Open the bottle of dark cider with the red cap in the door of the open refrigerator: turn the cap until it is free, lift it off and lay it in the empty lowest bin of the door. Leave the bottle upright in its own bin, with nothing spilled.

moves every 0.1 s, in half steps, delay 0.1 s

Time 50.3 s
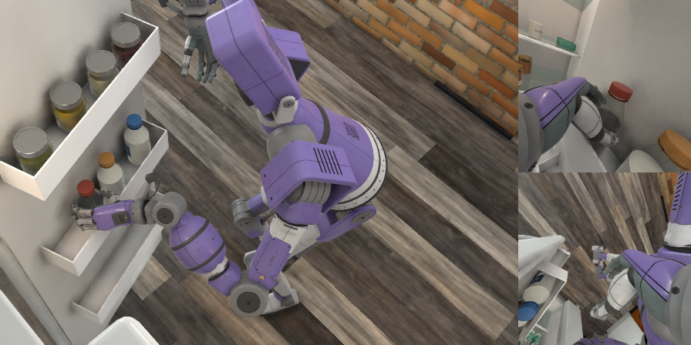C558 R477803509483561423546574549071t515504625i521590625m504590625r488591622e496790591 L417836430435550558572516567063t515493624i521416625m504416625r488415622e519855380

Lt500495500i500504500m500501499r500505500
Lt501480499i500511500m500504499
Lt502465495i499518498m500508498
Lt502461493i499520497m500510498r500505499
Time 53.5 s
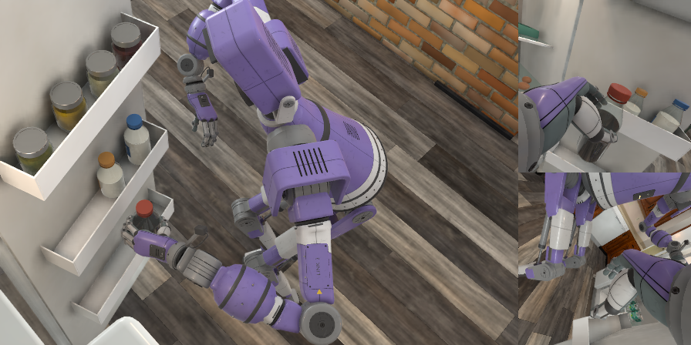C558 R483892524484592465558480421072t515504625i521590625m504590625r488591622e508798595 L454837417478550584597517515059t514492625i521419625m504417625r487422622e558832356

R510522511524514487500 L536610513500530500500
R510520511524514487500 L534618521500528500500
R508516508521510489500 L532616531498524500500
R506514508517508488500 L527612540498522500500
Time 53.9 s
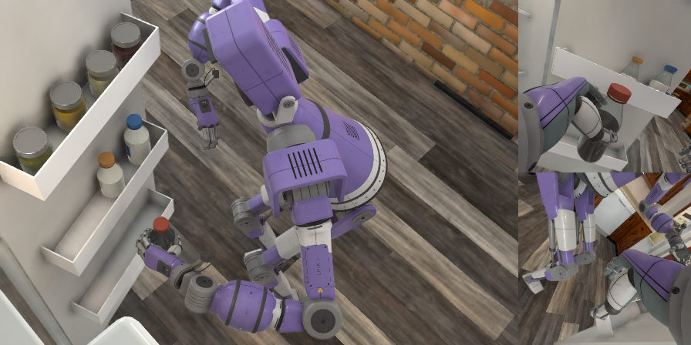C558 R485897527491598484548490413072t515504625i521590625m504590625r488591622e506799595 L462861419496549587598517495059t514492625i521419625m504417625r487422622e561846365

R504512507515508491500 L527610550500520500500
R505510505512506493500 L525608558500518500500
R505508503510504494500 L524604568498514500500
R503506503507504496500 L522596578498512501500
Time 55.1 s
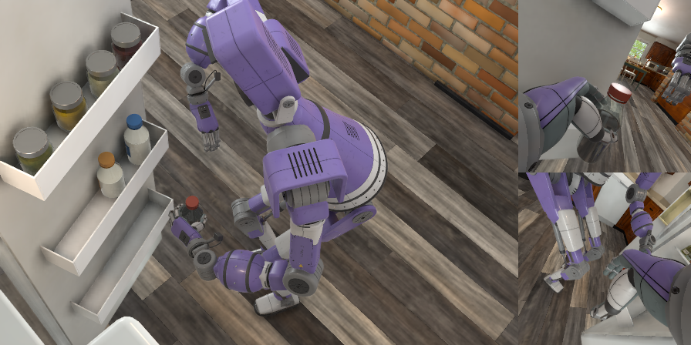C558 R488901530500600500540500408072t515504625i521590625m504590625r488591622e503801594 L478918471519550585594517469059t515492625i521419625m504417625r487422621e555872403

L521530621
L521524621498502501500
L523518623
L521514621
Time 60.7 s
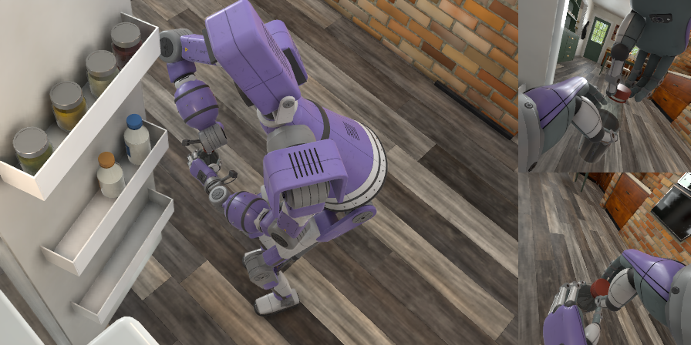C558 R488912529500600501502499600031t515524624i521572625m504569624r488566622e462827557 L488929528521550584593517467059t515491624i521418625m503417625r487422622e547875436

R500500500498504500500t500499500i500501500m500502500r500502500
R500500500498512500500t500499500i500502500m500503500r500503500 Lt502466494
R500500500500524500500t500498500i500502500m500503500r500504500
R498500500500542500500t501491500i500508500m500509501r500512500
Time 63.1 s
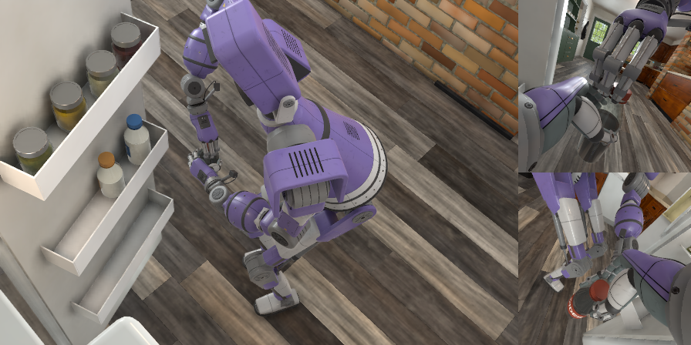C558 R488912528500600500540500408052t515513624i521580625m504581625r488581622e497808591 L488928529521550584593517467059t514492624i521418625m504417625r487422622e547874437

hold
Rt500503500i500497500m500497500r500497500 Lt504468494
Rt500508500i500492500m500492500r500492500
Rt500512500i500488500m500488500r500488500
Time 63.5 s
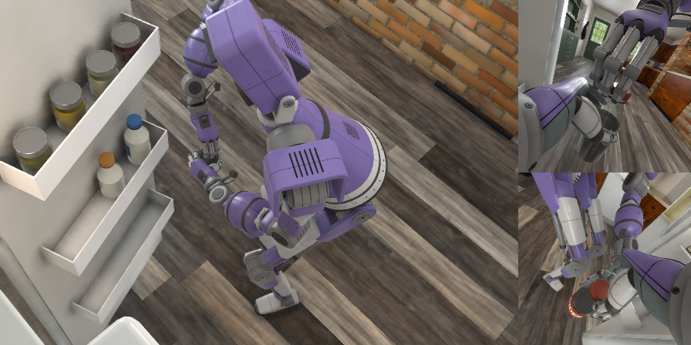C558 R488912529500600500540500409051t515514624i521580625m504580625r488581622e497807591 L488928529521550584593517467059t514492624i521418625m504417625r487422622e547874437

Rt500511500i500488500m500488500r500488500
R502500499500498500500t500502500i500500499m500501500r500497500 Lt503469495
Rt501515496i500494498m500501499
R500500498500496500500t503530490i499487496m500498498
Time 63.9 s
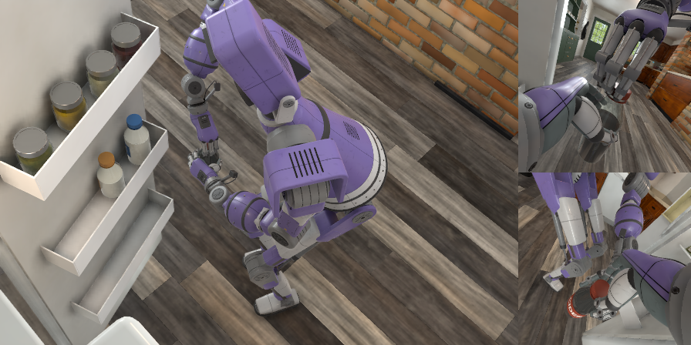C558 R488912529500600500541500409034t515520625i521571626m504569625r488568622e497807591 L488929528521550584593517467059t515492624i521418625m504417625r487422622e548874437

R500500500500488498500t504536487i499482495m500493497 Li500516498m500509499
R500498500499476498500t504532488i499480494 Lt503468495
R500498498498458500500t504535486i500474492m501488496r500495500 Lt503467494m500509498r500504499
R503500497500442500500m501489497e465518483
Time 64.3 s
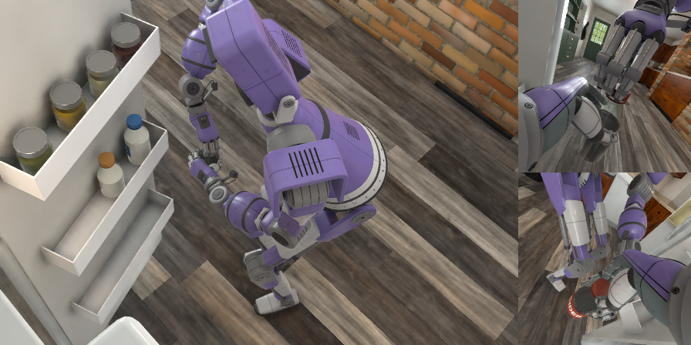C558 R488912529500600499552499415031t515525624i520573625m504570624r488571622e494809590 L488928528521550584593517467059t514492624i521419625m504418626r488422622e548874437

R500500498500426500500
R500498498500414500500t504534487i498476493
R500498498500408500500
R500498498500408500500t504530490i498479494m500492498 Lt505468495
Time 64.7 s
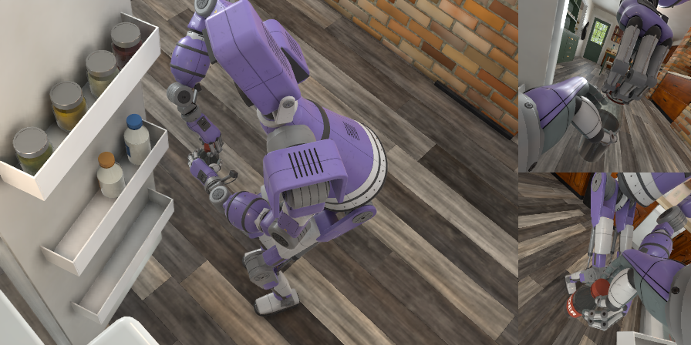C558 R488912528500600499586499448031t515525624i522571625m504569624r488566622e487813586 L488928528521550584593517467059t514492624i521419625m503418626r487422622e548875436

R500498500500406500500t503528491i499480495m500493498e443522455
R500500500502408500500t503527491i500481495
R499500498502408500500t502526492m500494498
R500500498500406500500i499481495
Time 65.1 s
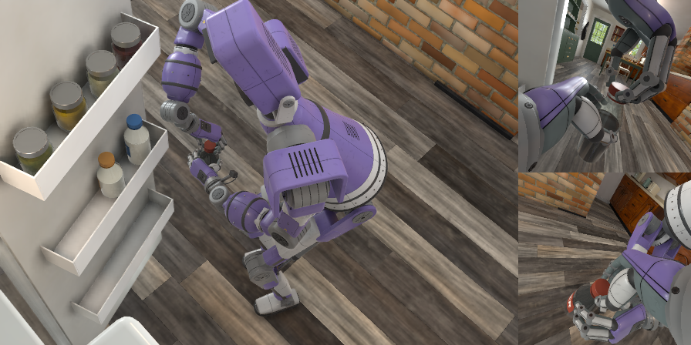C558 R488911529501600500598499521031t516524624i522572625m504569625r488566622e474820575 L488928528521550584593517467059t514492624i521419625m503418626r487422621e548875437

R500498500500408500500
R498498500500406502500e463518451
R499500498500408502500
R499500498500412502500t502527491i499480495m501493498
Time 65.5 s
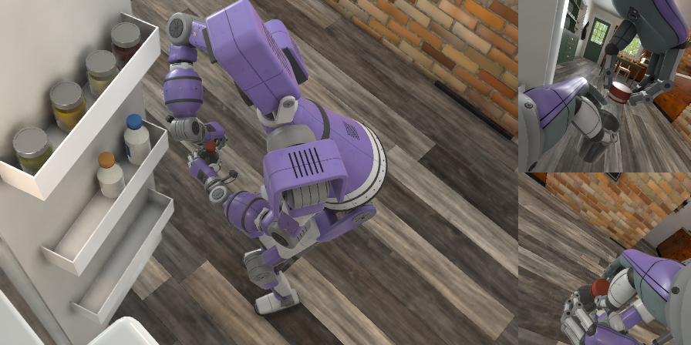C558 R488911529501600500563500578031t516524624i521572625m503569625r488566622e467824565 L488928528521550584593517467059t515492624i521419625m503418625r487422621e548875436

R500500498500420500500 Lt504467494i499517497
R500498498500432500500e480508466
R500498500500450500500
R498494500500466500500
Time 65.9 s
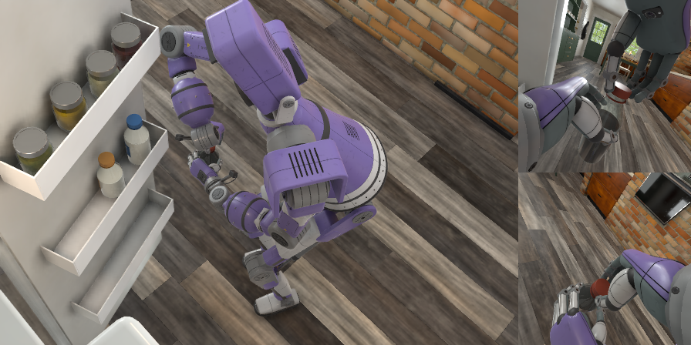C558 R488911528501600500518500598031t515525624i521572626m504570625r488566622e463826560 L488928529521550584593517467059t515492624i520419625m503418625r487423621e548875436

R500492500500484500500
R500490500
R500492500 Lt502467494i500517498
hold
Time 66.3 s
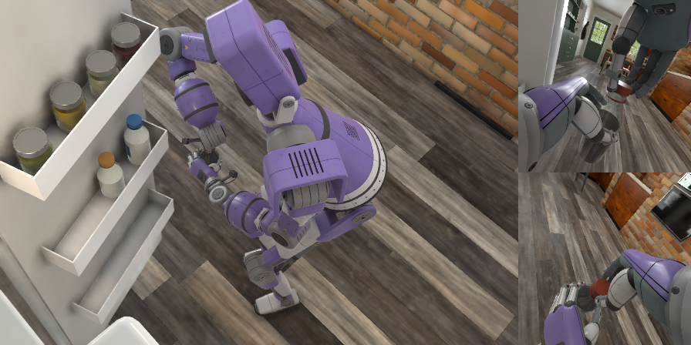C558 R488909528501600500502500600031t515525624i521572626m504570625r488566622e462825558 L488928529521550584593517467059t515492624i520419625m503418625r487423621e548875436

hold
hold
R500484500
R500468500 L500498498
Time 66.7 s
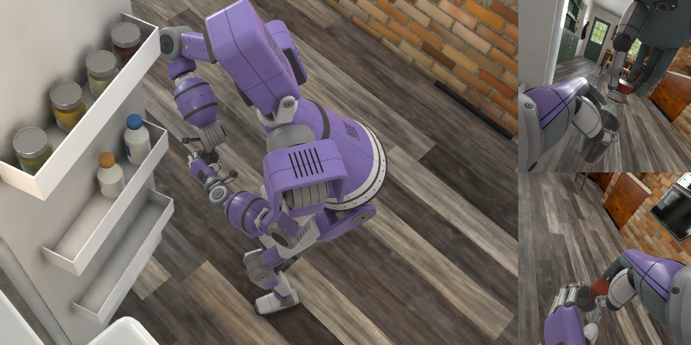C558 R488909528501600500502500600031t515525624i521572626m504570625r488566622e462825559 L488928529521550584593517467059t515492624i520418625m503418625r487422621e548875436

R500466500 L498498483
R502474500 L497498464e495504462
R500484500 L492498442e496504443
R500492500 L491494430e505502439
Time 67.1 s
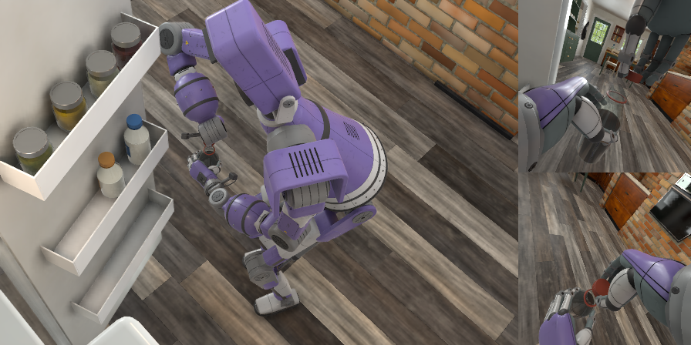C558 R488902528500600500502500600031t515525624i521572626m504570625r488566622e462822561 L487928524521550584593517467059t515492624i520419625m503418625r487422621e547875430

L489488419500498500500e513502433
R500500498 L489482411500496500500t501468494m501510498r501504500e516498428
R498502493499506504500 L488478406500494498500e523494432
R496504491496514507500 L487472404502494499500
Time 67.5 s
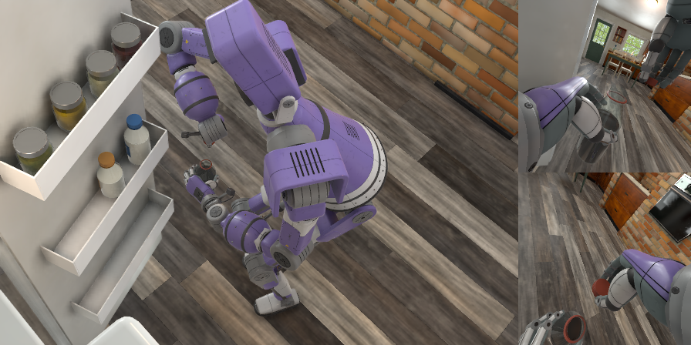C558 R488902528500600500502500600031t515525624i521572626m504570625r488566622e462822561 L485926508519551584593517468059t515492624i520419625m503418626r487422621e550875419

R493506486493524511500 L487462402502494500500
R490508481488532514500t504526492i499480494m500492497 L486452400500492500500
R489512477486540515500 L486444400500490500500
R490514475483544512500 L484438401500488500500
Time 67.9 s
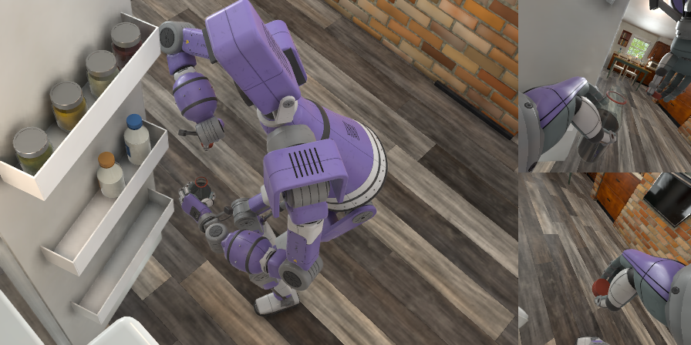C558 R486903525491599495522507597031t515524624i521572626m504569625r488566622e464823562 L482917485514551585595516474059t513492624i520419625m503417626r487422622e556870399

R488514474481548512500 L483428403502488500500
R486514474479550511500t503528491i499479494e514494520 L480422406502486500500e516456419
R488514474477550509500 L480416415502486500500
R488512474476552506500 L480410417500486500500t504468495i500516498
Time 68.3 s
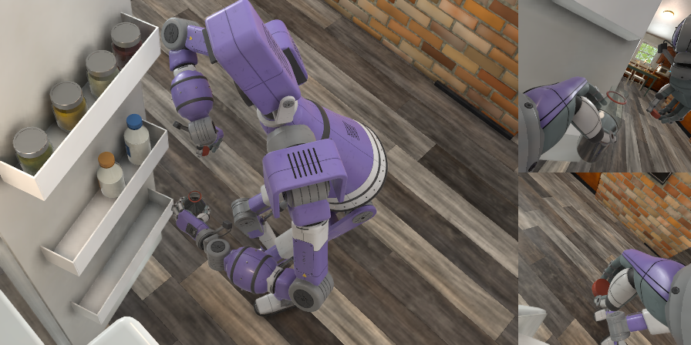C558 R483906519479597486553523582031t516524624i521572625m504569624r488566622e467823566 L478902464506550586597517484059t513492624i520419625m503418626r487422622e560861382

R487512476477552502500 L478406422500486500500
R487514476475552502500 L475402426502486500500
R487514478475550500500 L473402434502486500500
R489512479476550498500t502525492i499481495m501494498 L470396437500486500500
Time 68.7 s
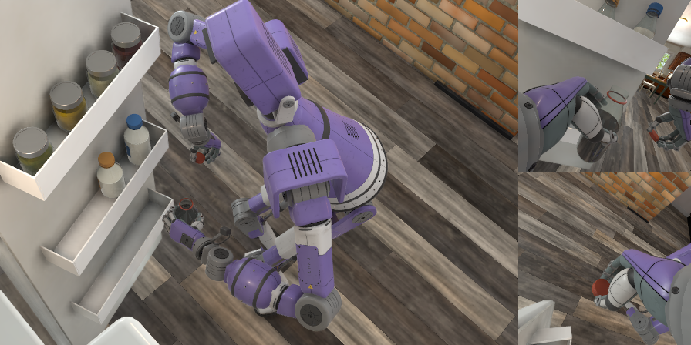C558 R480909513470593479578536550031t516524624i522572625m504569624r488566622e472822572 L473883448497550586598517494059t514492624i521419625m503418626r487422622e561848367

R489512477476550498500t502528491i499479494m501493498 L469396443500486500500
R489512477474550498500e521492522 L468396447502486499500
R489512479474550496500e520490519 L465394452502486499500
R486510480475550494500 L459390457502484500500
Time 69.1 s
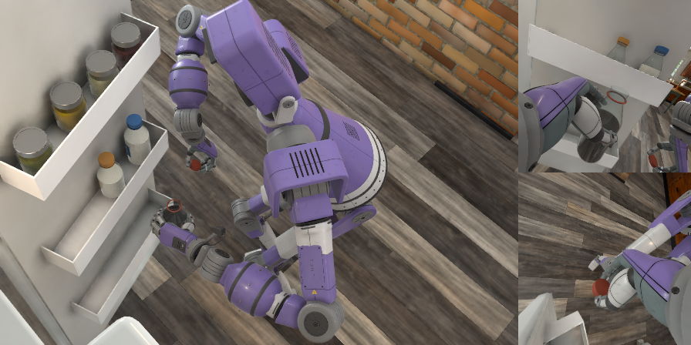C558 R477911509464590475590541517031t515524624i522571626m504569625r488566622e476821576 L467864437489551586599516502059t514492624i521419625m503418626r487422622e560837359

R489512479475548492500 L456392462502484500500
R489512479475550492500 L453390466502482500500
R489510477475550492500 L449394473500480500500
R489510479476550490500 L446396478500476500500
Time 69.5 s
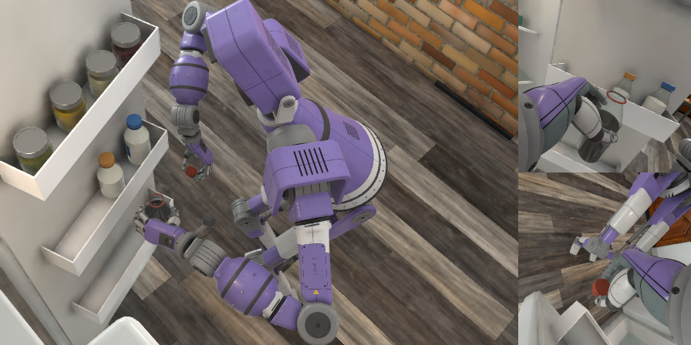C558 R474914503459587474589534470031t515524624i522571626m504569625r488566622e481821580 L456838428478550584597516516059t514492624i521419625m503418626r487422622e553832355

R487512478476550488500 L436394484502470500500
R487512478478548488500 L434402492502466500500
R487510476479550486500 L430410499500460500500
R487510476479550484500e508514500 L424422506500456502500
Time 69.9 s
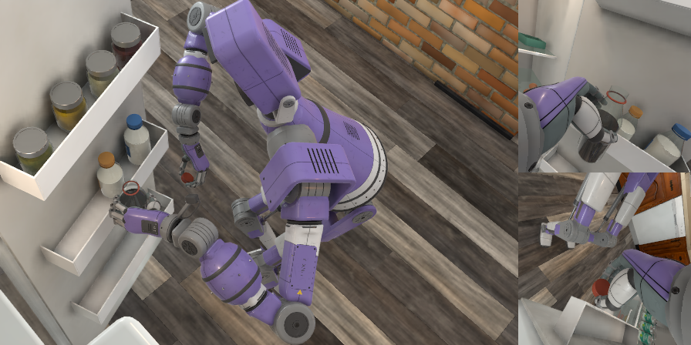C558 R471916499457587475576520439031t515524624i522571626m504569625r488566622e484823580 L444819425463550578593516534059t514492624i521419625m503418626r487422622e539837358

R487510476479550484500e511520499 L418442516500454502500
R485510478481550485500 L416470522500458500500
R485508476482552483500 L425498527500470500500
R485508476484550482500 L440524524500482502500
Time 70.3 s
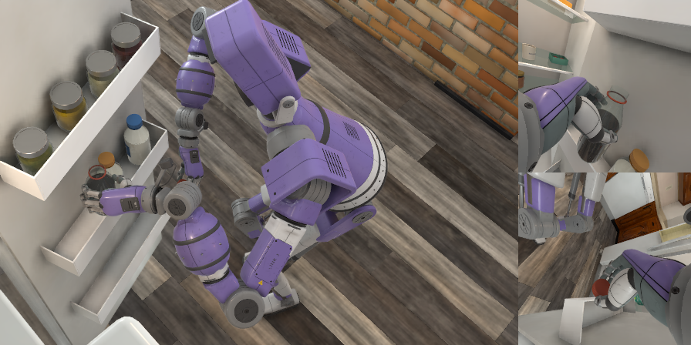C558 R468918494458588478549502413031t515524624i522571626m504569625r488566622e487828580 L426807427440550562578516561059t514492624i521419625m503418626r487422622e510839370

R484510473486552480500 L459548516500492500500
R480508474491552479500 L477562509e519530513
R479508476495552478500e576570478 L493568504e534532502
R479506476498550477500e581578465 L500566500e539532501
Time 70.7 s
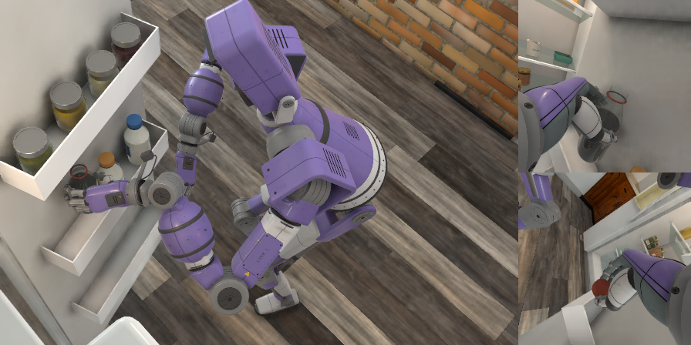C558 R465920489465592484513488402031t515524624i522571626m504569625r488566622e499840579 L416815430435550558572516567059t514492624i521419625m503418626r487422622e506844377

R479506478502550476500e585582449 L502566500e539530501
R478504480505546479500e576576436 L502558500e534524502
R479500484509542480500e568572426 L502550500t504467494m501510498e528520503
R482496489511534482500e554560425 L502538500e522516503
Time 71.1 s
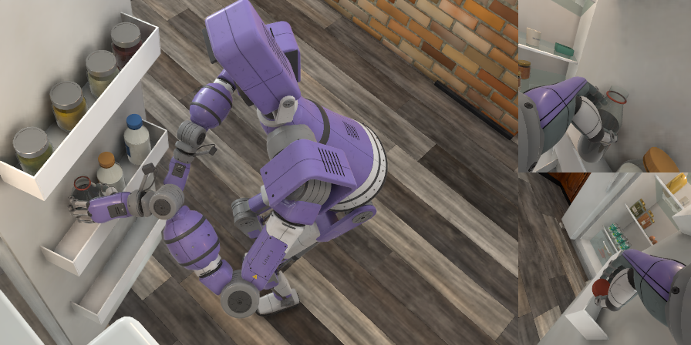C558 R461922485477597495476489404031t515524624i522571626m504569625r488566622e515856569 L416829430435550558572517567059t514492624i521419625m503418626r487422622e514850378

R484490496509524488500t504527491i498479494e533540442 L500526500e514510501
R489488501508514492500e517522465 L500518500
R495492503
R498496501502502500500
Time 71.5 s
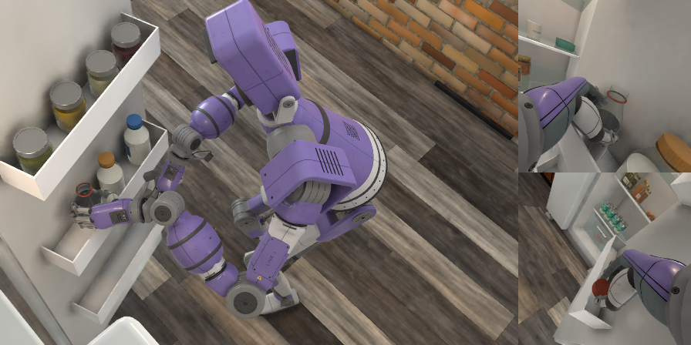C558 R458920484488599505457500410031t516524624i521572625m504569625r488566622e523865557 L416835430435550558572517567059t516492624i521418625m504417626r487422622e517852378

hold
Lt501468494i499517497
hold
hold
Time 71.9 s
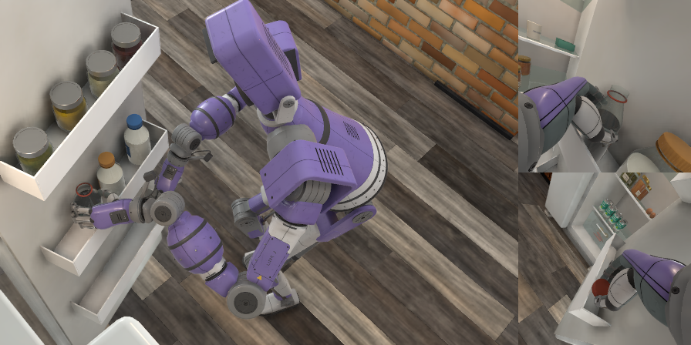C558 R458920485487599506456500410031t516524624i521572625m504569625r488566622e523865557 L416835430435550558572517567059t516492624i521418625m504418626r488422622e517852378

R500500498 L500502498
hold
R500500498 Lt500469495m501509498
L500502500
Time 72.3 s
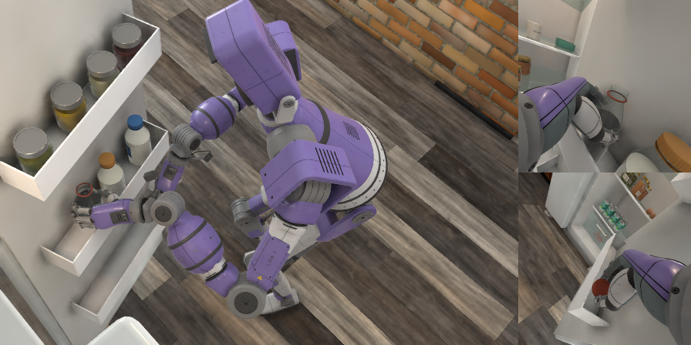C558 R458920484487599506456500410031t516524624i521572625m504569625r488566622e523865557 L416835430435550558572517567059t516492624i521418625m504418626r488422622e518852378

hold
Rt502528491
hold
hold
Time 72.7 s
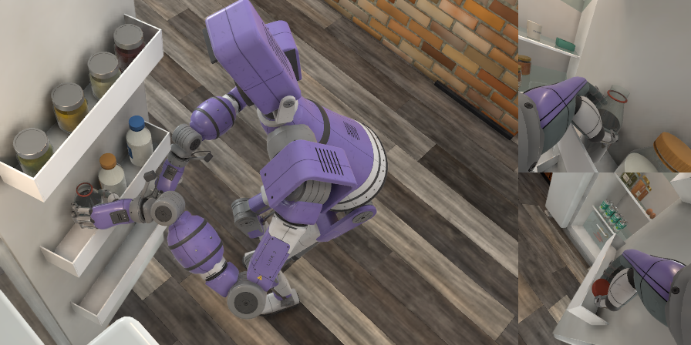C558 R458920484487599506456500410031t516524624i521572625m504569625r488566622e523865557 L416835430435550558572517567059t516492624i521419625m505418625r488423622e517852378

Lt499468494i499517498
hold
hold
hold
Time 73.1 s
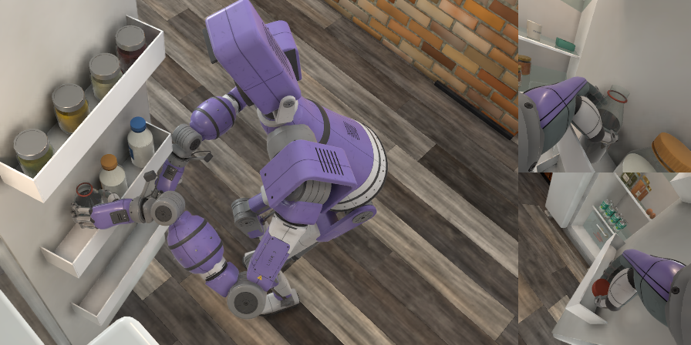C558 R458920484487599506456500410031t516524624i521572625m504569625r488566622e523865557 L416835430435550558572517567059t516492624i521418625m505418625r488422622e517852378

hold
hold
hold
hold
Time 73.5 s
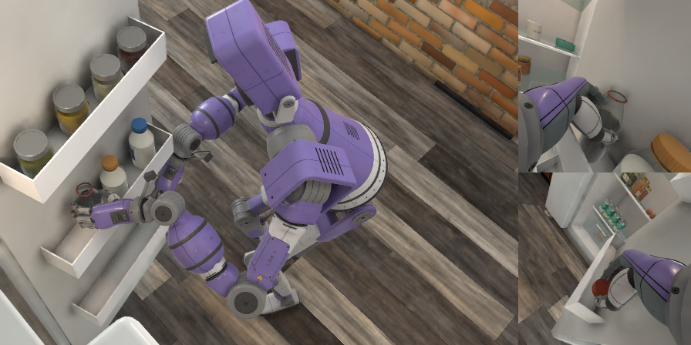C558 R458920484487599506456500410031t516524624i521572625m504569625r488566622e523865557 L416835430435550558572517567059t516492624i521418625m505417625r488422622e517852378

hold
hold
hold
hold
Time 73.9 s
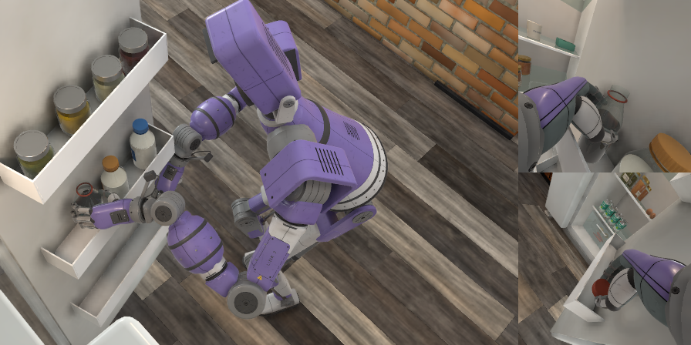C558 R458920484487599506456500410031t516524624i521572625m504569625r488566622e523865557 L416835430435550558572517567059t516492624i521418625m505417625r488422622e517852378

hold
hold
Rt502527491m501492497
Lt498468494m500510498
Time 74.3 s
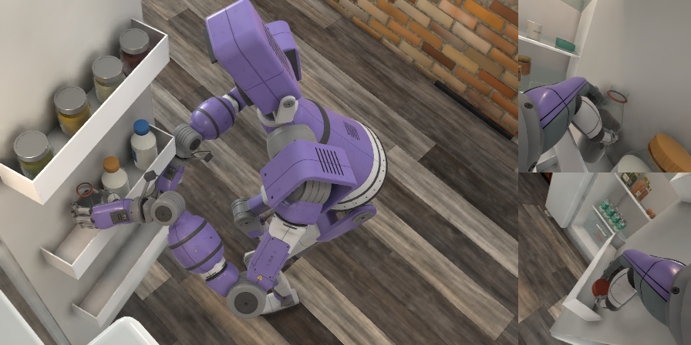C558 R458920484487599506456500410031t516524624i521572625m504569625r488566622e523865557 L416835430435550558572517567059t516492624i521418625m505418625r488422622e518852378

L500498500
hold
hold
hold
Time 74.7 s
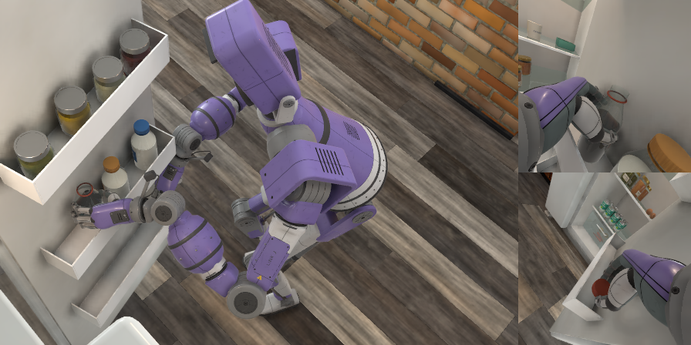C558 R458920484487599506456500410031t515524624i521572625m505569625r488566622e523865557 L416835430436550557572516567059t515492624i521418625m504417626r487422622e517852378

L500502500t499475497i499513499m500508499r501504499
Lt500492500i500504500m500503500r500501500
Lt500501500i500499500m500499500r500499500
Lt500501500i500499500r500499500
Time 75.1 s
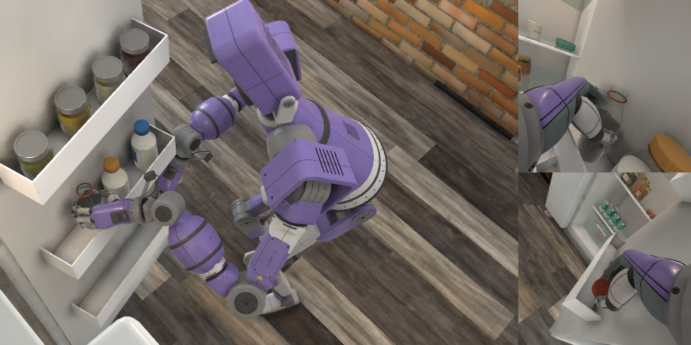C558 R458920484487599506456500410031t515524624i521572625m505569625r488566622e523865557 L416835430435550558572516567060t515492624i521418625m504417626r487422622e518852378

Lt500501500i500498500m500498500r500498500
Lt500502500i500498500m500498500r500497500
Lt500505500i500495500m500494500r500493500
Lt500509500i500490500m500490500r500486500
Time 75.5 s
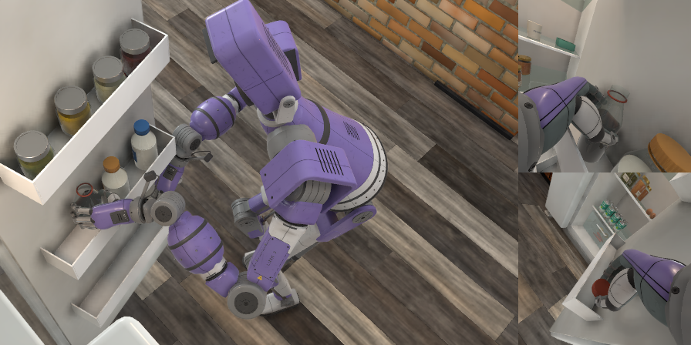C558 R458920484487599506456500410031t515524624i521572625m505569625r488566622e523865557 L416836430435550558572516567065t515495624i521415625m504414626r487419622e518853378

Lt500507500r500487500
Lt500503500i500492500
L498498500i500494499m500499499
L503494495i500495499
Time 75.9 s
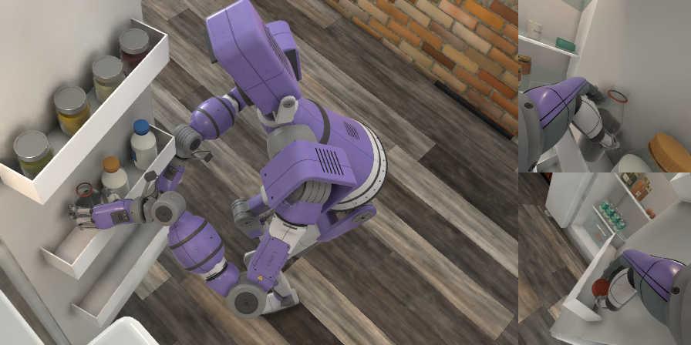C558 R458920484487599506456500410031t515524624i521572625m505569625r488566622e523865557 L417836430435550557572516567081t515502624i521407626m504405626r487405622e518853378

L514488487
L524476477i501500500
L534462469i500502500
L542450463
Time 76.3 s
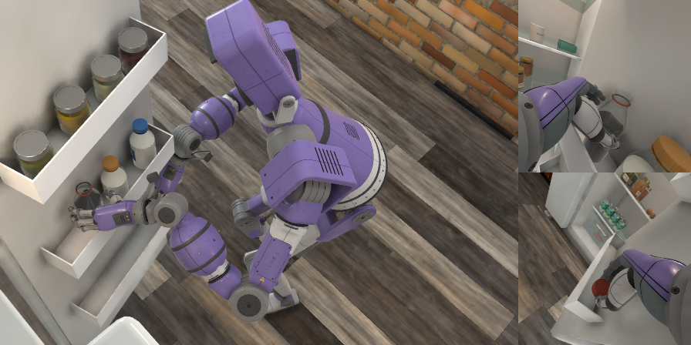C558 R458920484487599506456500410031t515524624i521572625m505569625r488566622e523865557 L419833428435550558572517567083t515502624i521403625m504405625r487405622e519851375

L548442458e527458449
L547444460e531456450
L541456467e529464460
L533470477e526474471
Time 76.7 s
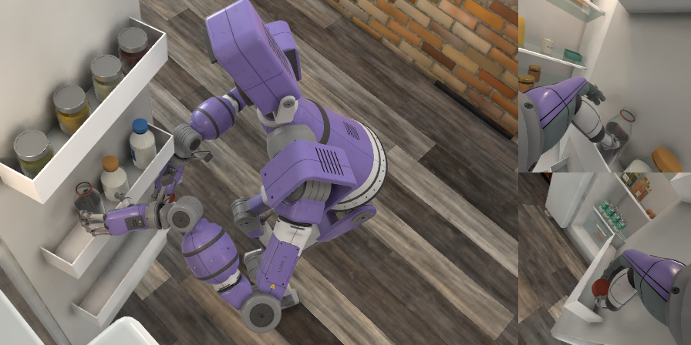C558 R458920484487599506456500410031t515524624i521572625m505569625r488566622e523865557 L429821419435550558572517567082t515502624i521405625m504405625r487405622e525843366

L525484484
L512492493
hold
hold
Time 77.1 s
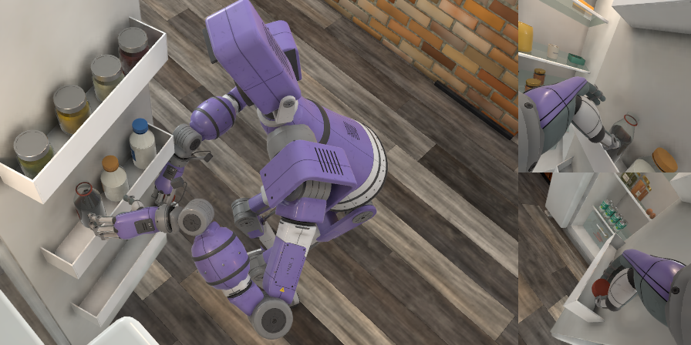C558 R458920484487599506456500410031t515524624i521572625m505569625r488566622e523865557 L434817416435550558572517567082t515502624i521405625m504405625r487405622e530839361

hold
R490508491498502500500e503512480
R477516484498504500500e507524456
R457524473500508500500e501534428
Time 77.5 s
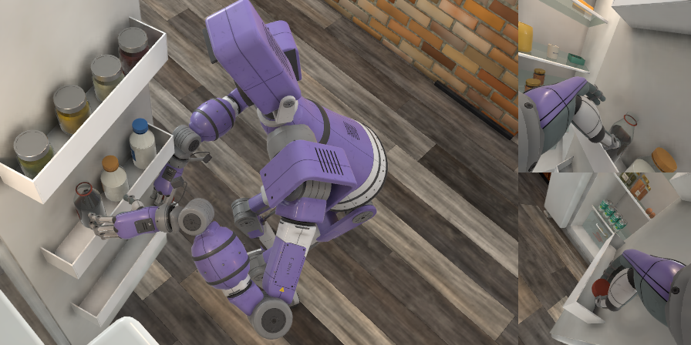C558 R456921483488599505456499410031t515524624i521572625m505569625r488566622e523866556 L434817416435550558572517567082t515502624i521405625m504405625r487405622e529839361

R445528466502510500500e485532420 L500500498
R447536466502508500500
R461544476500506500500
R479554486
